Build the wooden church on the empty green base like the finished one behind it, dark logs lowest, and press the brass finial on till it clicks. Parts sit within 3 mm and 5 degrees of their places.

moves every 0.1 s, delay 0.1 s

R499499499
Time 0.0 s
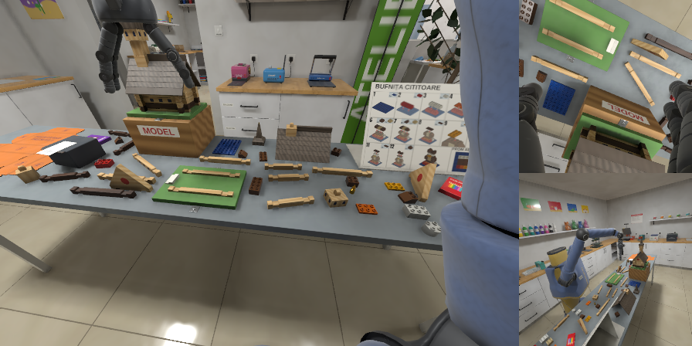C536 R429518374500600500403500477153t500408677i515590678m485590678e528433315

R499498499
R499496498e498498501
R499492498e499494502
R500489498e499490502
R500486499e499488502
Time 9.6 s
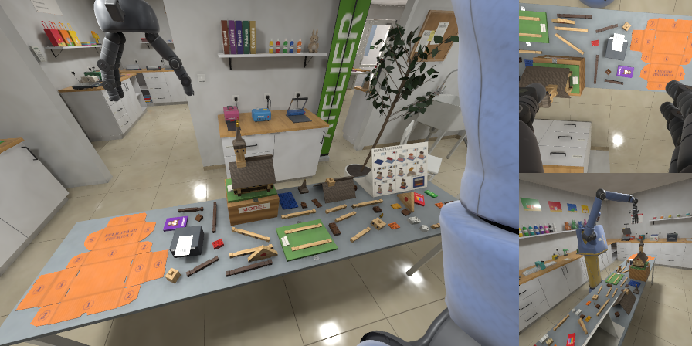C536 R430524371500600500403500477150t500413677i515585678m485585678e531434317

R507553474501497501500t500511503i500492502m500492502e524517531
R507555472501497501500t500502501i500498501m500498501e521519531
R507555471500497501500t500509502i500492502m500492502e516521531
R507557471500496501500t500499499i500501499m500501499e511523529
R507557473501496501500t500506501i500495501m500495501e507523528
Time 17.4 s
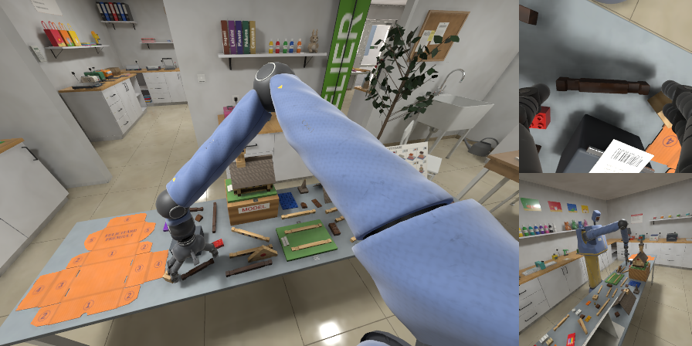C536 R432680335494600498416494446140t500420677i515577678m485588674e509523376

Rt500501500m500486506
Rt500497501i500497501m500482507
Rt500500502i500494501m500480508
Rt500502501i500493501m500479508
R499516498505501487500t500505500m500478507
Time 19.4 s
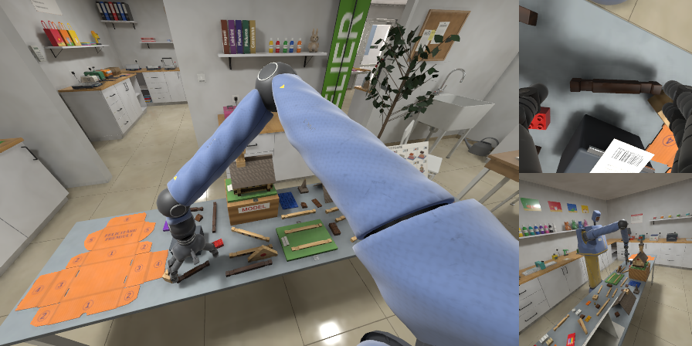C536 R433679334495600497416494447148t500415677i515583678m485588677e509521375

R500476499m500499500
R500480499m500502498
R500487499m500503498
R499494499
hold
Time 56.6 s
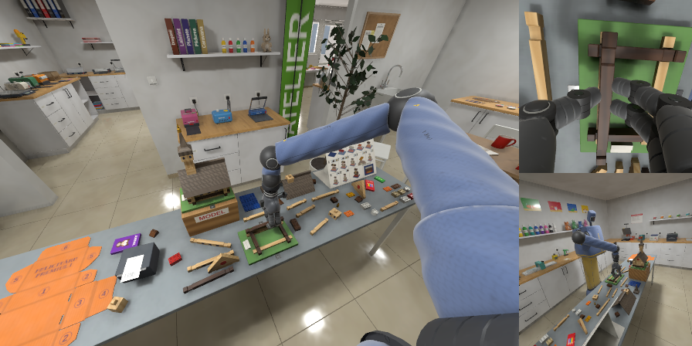C536 R510674383501600496539496408010t500484676i515516678m485516678e603537375

R500499499
hold
R500498499
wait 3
R500503500
R500507501499500501500
R500509501
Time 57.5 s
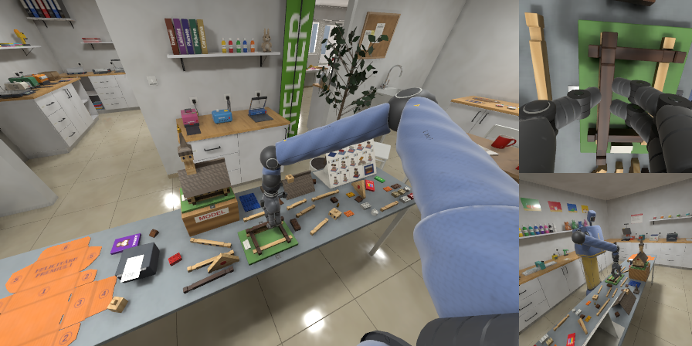C536 R511674383501600496539496408010t500484676i515516678m485516678e604537375

R500508500
R499507499e499504501
R499505499
R499502499
hold
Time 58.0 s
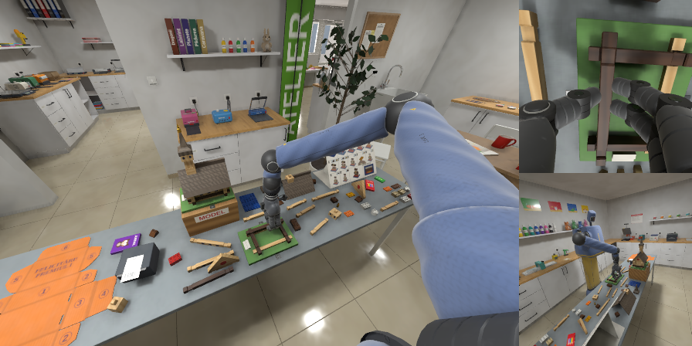C536 R511679383500600495539496408010t500484676i515516677m485516677e603540375

hold
Rt500524489i500479491
Rt500512495i500490496m500489496
Rt500499500i500500501m500500501
Rt500499500i500502500m500502500
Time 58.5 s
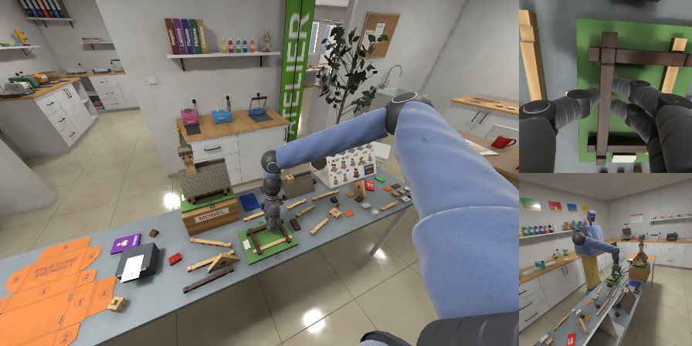C536 R511679383500600495539496408011t500483676i515516678m485516678e603540375

Rt500498500i500503500m500503500
Rt500497499i500504499m500504499
Rt500495500i500505500m500505500
Rt500495500
hold
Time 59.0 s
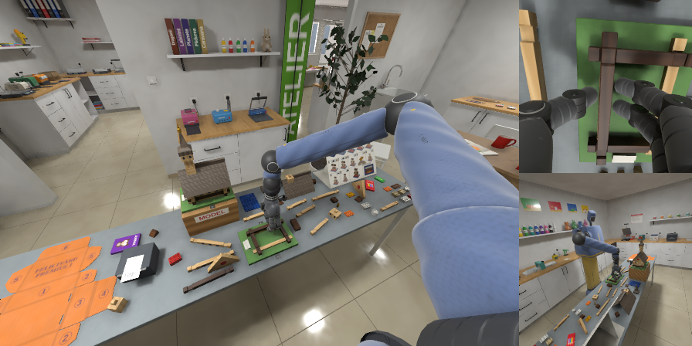C536 R511679383500600495539496408021t500478676i515521678m485521678e603540375

R499492499
R499482498t500498500i500502500m500502500
R497472496
R494466493
R487467488e493482500
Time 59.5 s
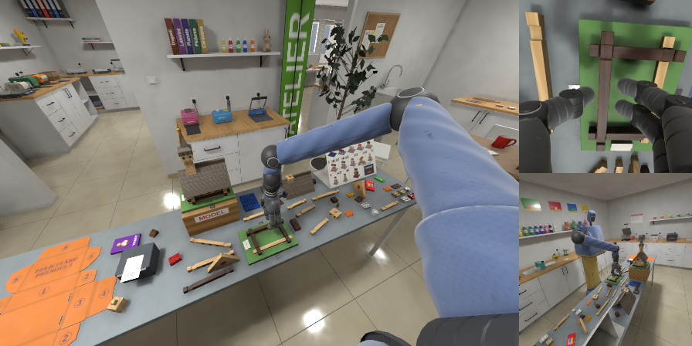C536 R510673383500600496538496408027t500474676i515524678m485524678e605537374

R481472483e487482502
R472477475500499499500
R465482467
R458486462
R454492458e455499513
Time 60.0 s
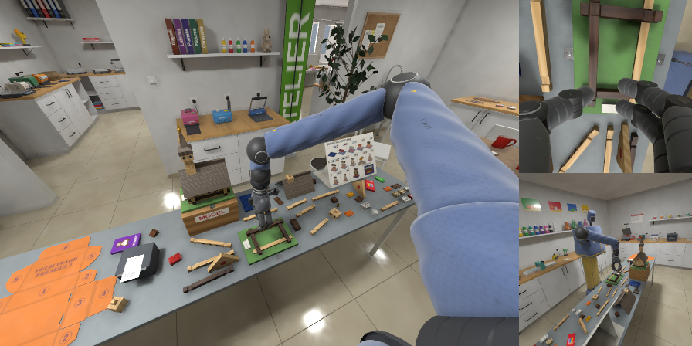C536 R497659371501600496539496408028t500474676i515524678m485524678e595528377

R452495456500499500500e447498512
R451497455
R452499455
R452500455
R452502455499499500500e438507504
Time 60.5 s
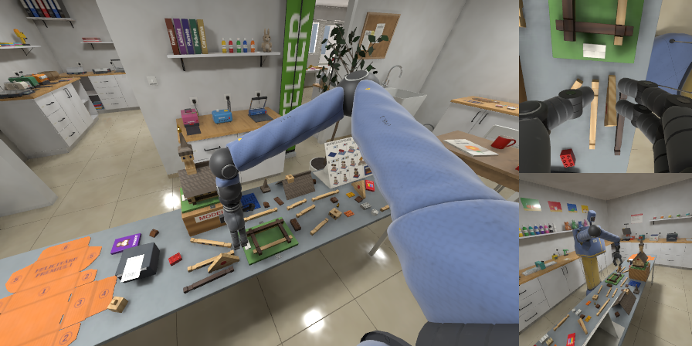C536 R475657350501600497540496408028t500474676i515524678m485524678e567527383

R452503456e437506501
R456506459
R461510463
R468516470
R475521477
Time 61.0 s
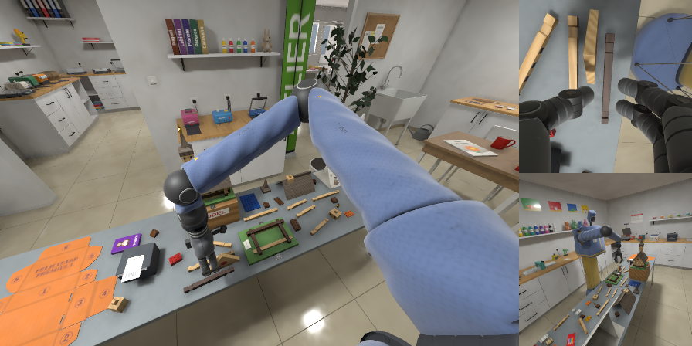C536 R450662327502600496541495409028t500474676i515524678m485524678e534532383

R483523484500499500500
R490522490
R495515495
R498506498
hold
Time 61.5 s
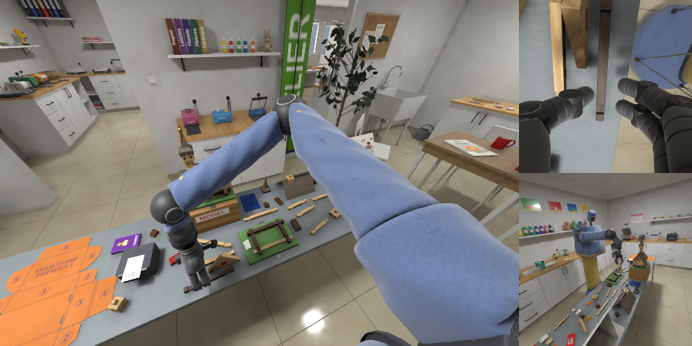C536 R444672321502600496541495409028t500474676i515524678m485524678e521542382

hold
R502507501e503502501
R503515503e503508501
R502523502
R500527501t500503500i500496500m500496500
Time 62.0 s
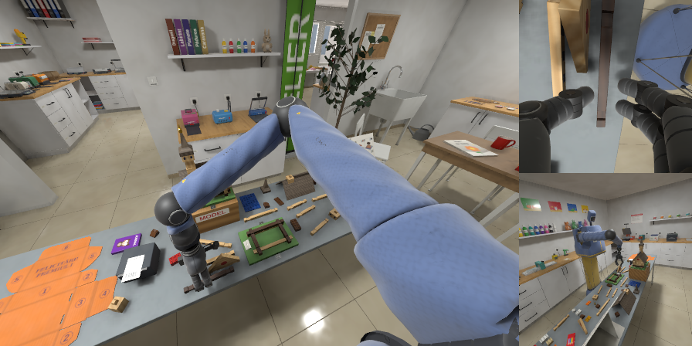C536 R444676323502600496542495409028t500474676i515524678m485524678e522544382

R500524500m500495500
R500517498t500504500i500496500
R499507499t500504500i500496500m500495500
Ri500496500m500495500
Rt500504500i500496500m500495500
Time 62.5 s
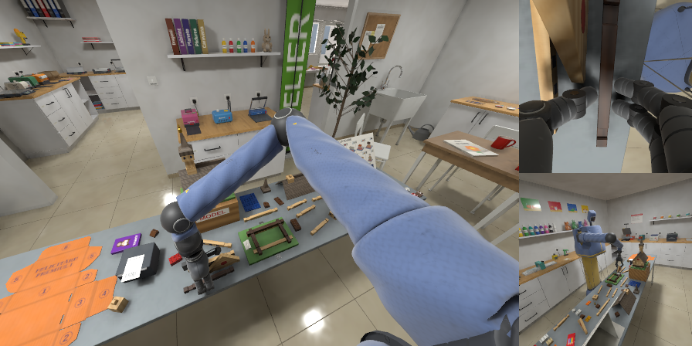C536 R445686323502600496542495409019t500478676i515520678m485519678e521552382

Rt500504501i500495500m500495500
Rt500499500m500499500
Rt500504498i500497498m500496498
Rt500515493i500489495m500488495
Rt500526488i500483492m500481492
R499498499t500527487i500481492m500479491
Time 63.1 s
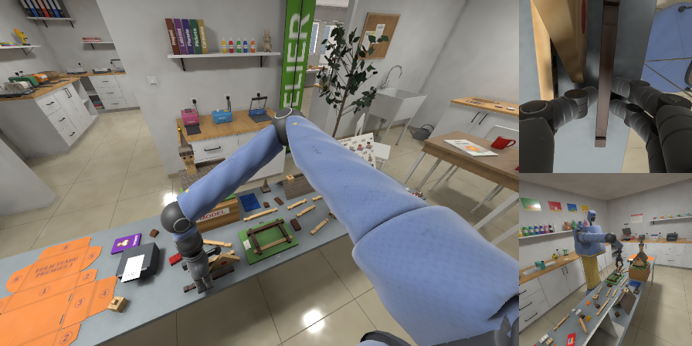C536 R444686323502600496542495409013t500480676i515516678m485515678e521552382

R500489499i500480491
R500478498
R503469498
R508466498
R520471497e521475503
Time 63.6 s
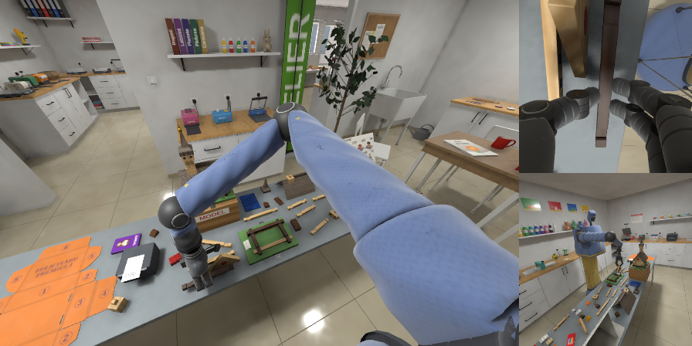C536 R445680322502600496542496409010t500483675i515515677m485515678e523547382

R531478496
R544487494
R551494495
R550498500500501500500
R546500506e549497502
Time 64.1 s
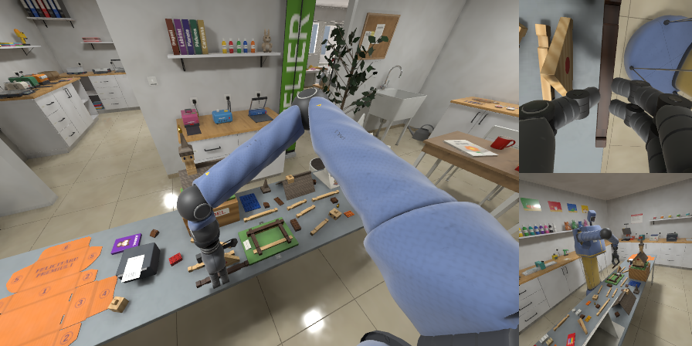C536 R463669321501600496541496409010t500483675i515515677m485515678e539539385

R543501514e553497500
R542500522e560497498
R543500532e566499494
R543501540500501499500e569497491
R541502544e568496488
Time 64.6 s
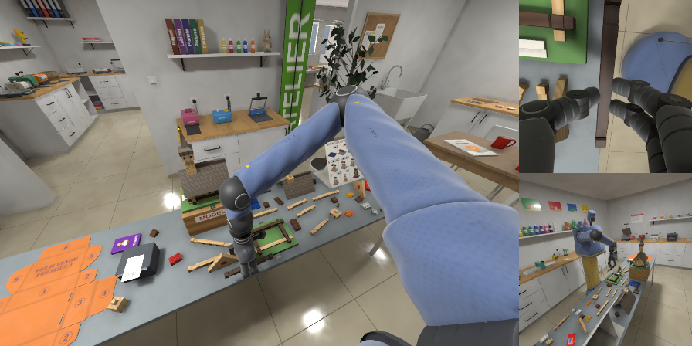C536 R487669330501600496541496409010t500483675i515515677m485515678e569537384

R539502547
R536502545
R532502540
R522506528
R513509516
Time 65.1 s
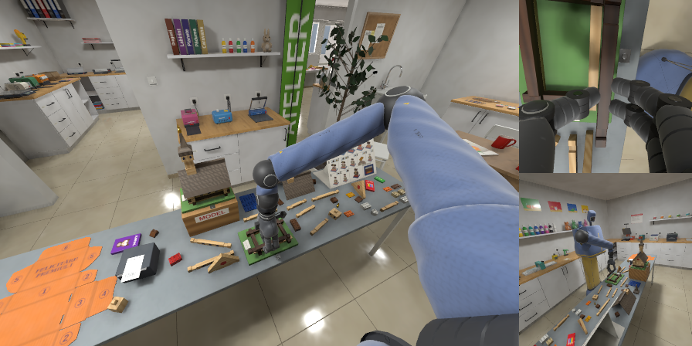C536 R507671354501600495540495408010t500483675i515515677m485515678e599536377

R505507506
hold
R499499499
R499498499
R499499499
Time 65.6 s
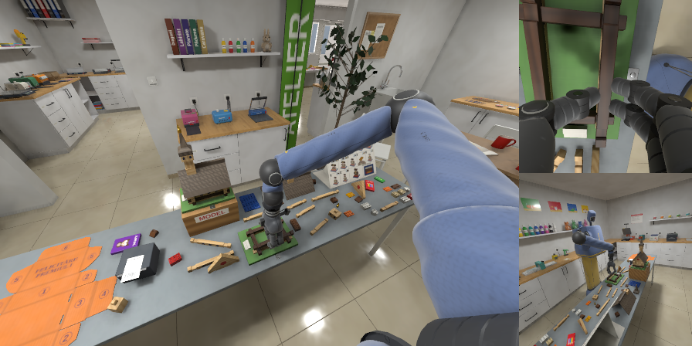C536 R510674358501600496540495408010t500483675i515515677m485515678e603538375

R498503499e495500501
R496507499501500499500e494504503
R497508499e496507502
R499508499e499508501
R500507499
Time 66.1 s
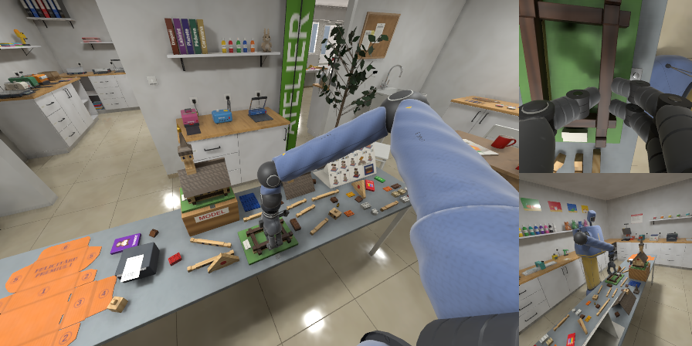C536 R510676359502600497540496408010t500483675i515515677m485515678e601538376

R499506498
hold
hold
hold
R499499499
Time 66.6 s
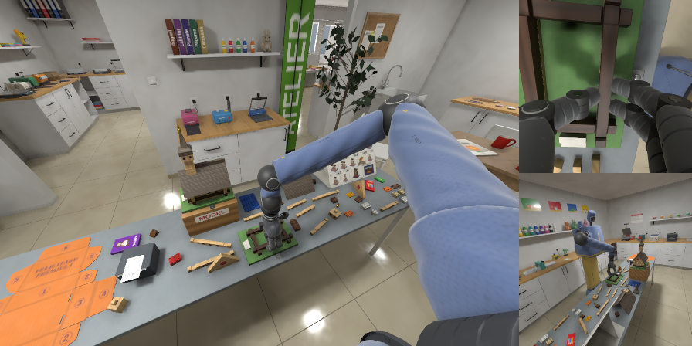C536 R510679358502600497540496408010t500483675i515515677m485515678e600541377

Rt500524488i500481492
Rt500512495i500491496m500490496
Rt500499500i500500501m500500501
Rt500498500i500502500m500502500
Rt500498500i500503500m500503500
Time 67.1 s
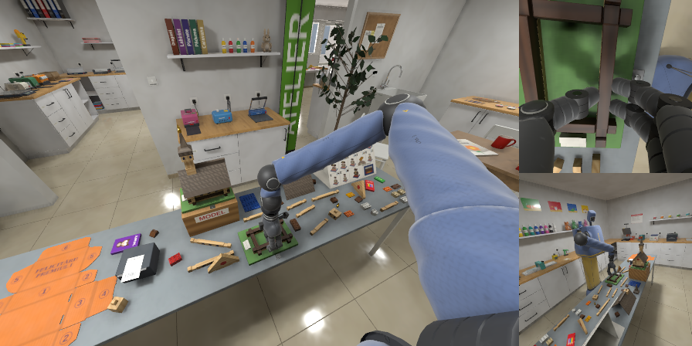C536 R510679358502600497540496408012t500482676i515516677m485515678e600541377

Rt500497499i500504499m500503499
Rt500495500i500505500m500506500
hold
Rt500498501i500503501
R500492499m500502500
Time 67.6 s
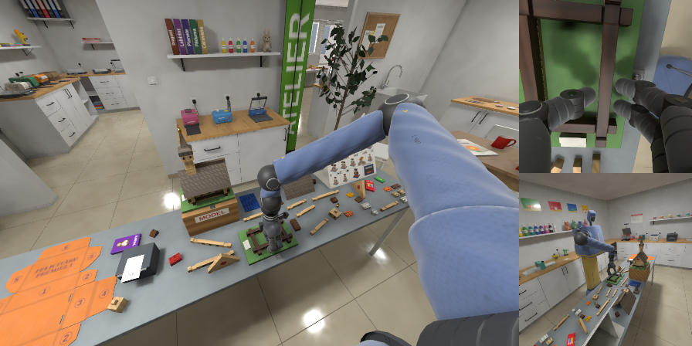C536 R510680358502600497540496408024t500476676i515522677m485522678e600541377

R500482499t500499501i500502501m500502500
R506476502i500502500
R516477505t500499500
R532483511e538488482
R547491515e550493475
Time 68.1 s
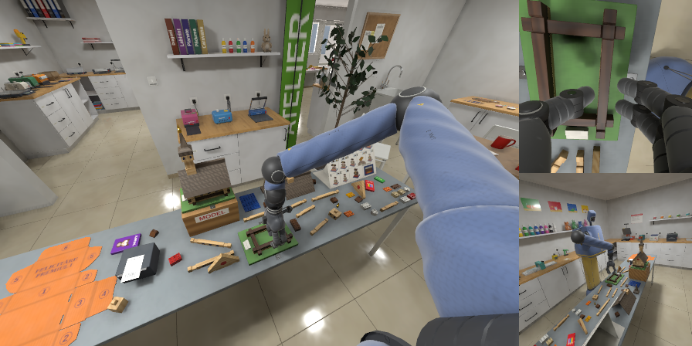C536 R515671360502600497540496408027t500475677i515524678m485524678e606536374

R557496519499500500500e560499468
R560498521e559503465
R560498522e557503463
R560498521e550503463
R561499520e547505462
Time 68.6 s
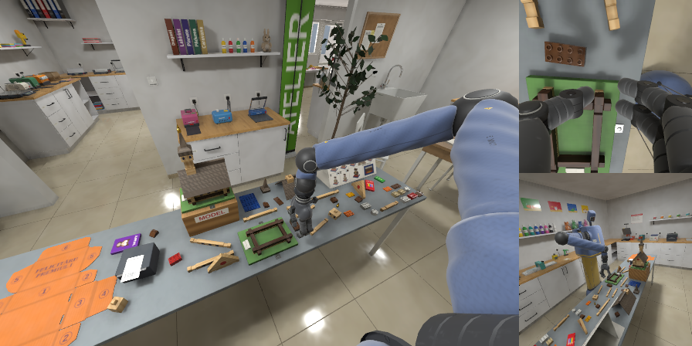C536 R545669371501600496540495409028t500474676i515524678m485524678e634534358

R561498521e543506462
R561498521e540507462
R560498522e535507464
R560499521e531508466
R560498521501499499500e527508468
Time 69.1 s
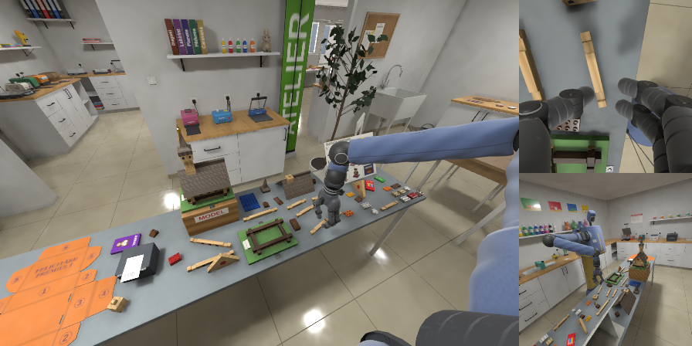C536 R574669382501600496540495409028t500474676i515524678m485524678e657536338

R561498521e524508470
R561498521e520507473
R561498521e517506476
R560498521
R560497522
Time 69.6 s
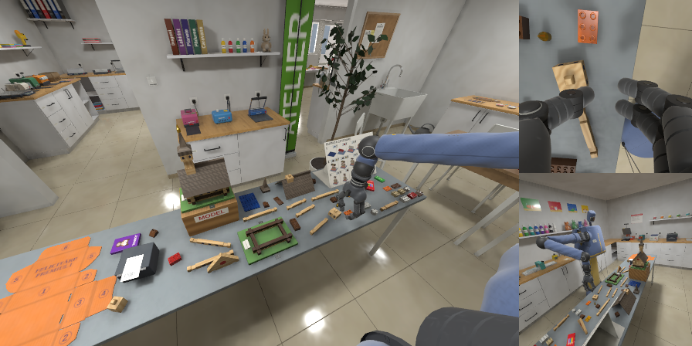C536 R606669393501600496541496409028t500474676i515524678m485524678e669540321

R560498522
R560498522e504503494
R560498521500499499500e502500497
R560497522e499501502
R560498522501500499500e497501505
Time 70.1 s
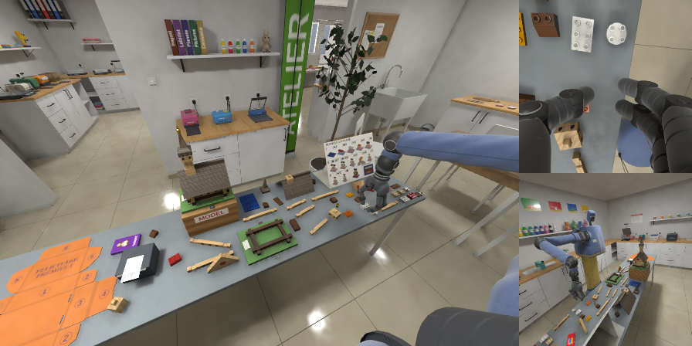C536 R642670406501600495542495409028t500474676i515524678m485524678e673543315

R560497522e494499510
R560497522501500499500e491499515
R558497522e489505519
R554498521e489508519
R542502516e488509520
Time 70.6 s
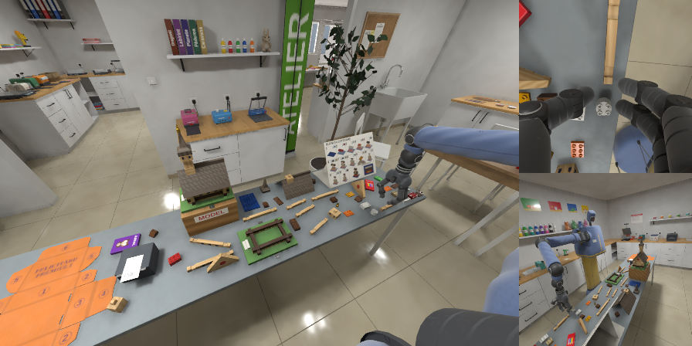C536 R671669416501600495542495409028t500474676i515524678m485524678e671543318

R526506511e490512517
R512506506e493512512
R503503502
hold
hold
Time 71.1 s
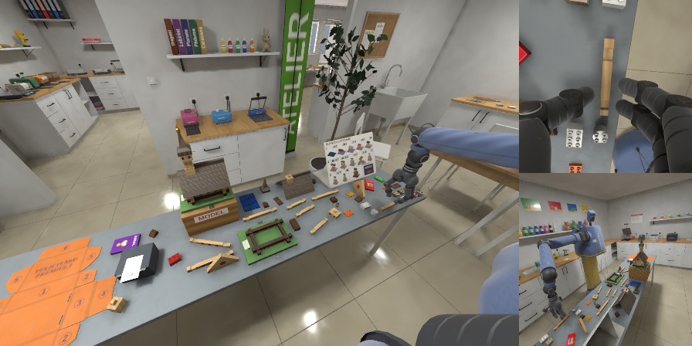C536 R685672421501600496542495409028t500474676i515524678m485524678e668547323

hold
hold
R500505497
R502514495
R502522496
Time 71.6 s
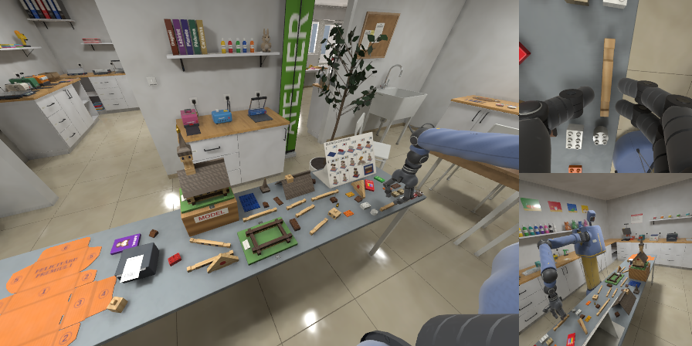C536 R685674421502600496542495409028t500474676i515524678m485524678e668547323

R500526498t500504500i500496500m500496500
R498523499t500505500i500495500m500495500e494518510
R498515499m500495500
R499507497t500505500i500495500m500495500
Rt500504500i500495500m500495500
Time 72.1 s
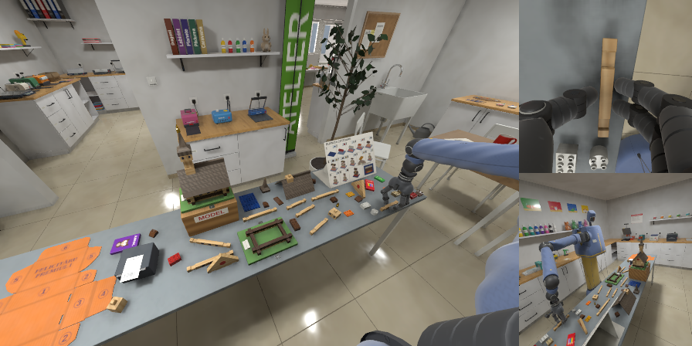C536 R685686421502600496542495409018t500479676i515520678m485519678e667553325

Rt500504500i500495500m500495500
Rt500499500i500499500m500499500
Rt500510496i500493497m500493497
Rt500521490i500485493m500485493
Rt500529485i500479490m500479490
Rt500527486i500480491
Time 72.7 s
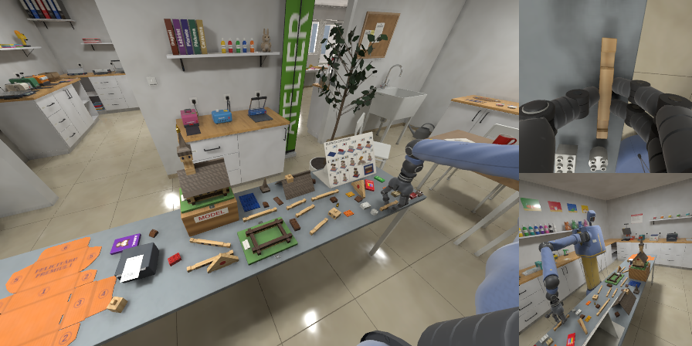C536 R685686421502600496542496409011t500482676i515516678m485516678e667553325

Rt500526487i500480491
hold
R500497499
hold
R499497499
hold
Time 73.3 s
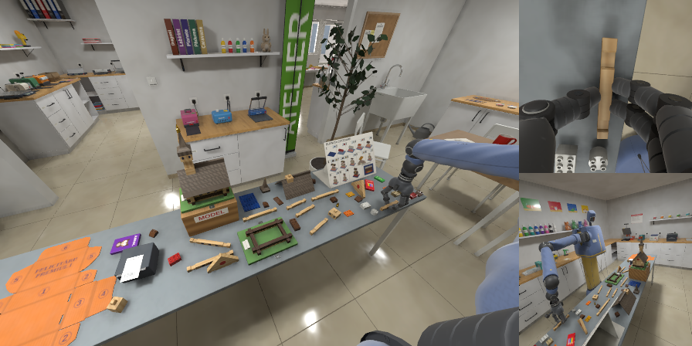C536 R685686421502600496542496409010t500483675i515516677m485515677e667553325

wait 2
R499486498
R499475498500499500500
R495467497500498500500
R488466495500496500500
R478471493500495500500
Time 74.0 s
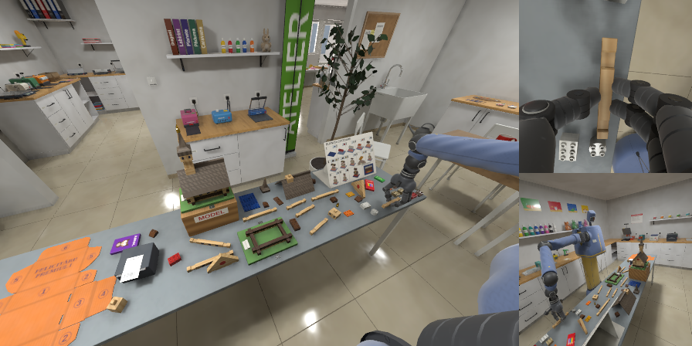C536 R685678420502600496543496410010t500483675i515516677m485515677e669551322

R467479490500493501500
R454486487500490500500
R444491484499488500500
R438495482499486501500e501497498
R436498482500484501500e499497501
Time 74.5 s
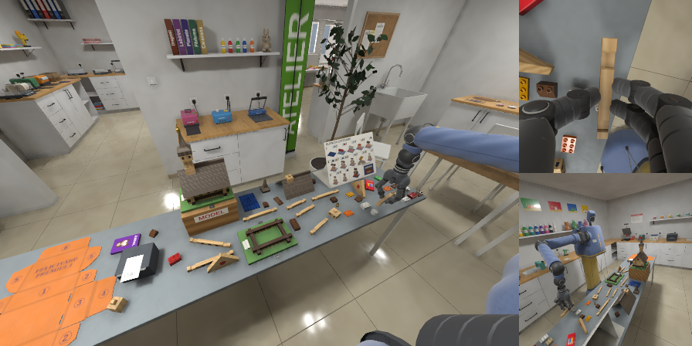C536 R665668415503600497556496417010t500483675i515516677m485515677e673548315

R435499482500482501500e499498502
R435499481499481501500e497499506
R435499482499480501500e494499511
R434499482500480501500e492497513
R435499482500480501500
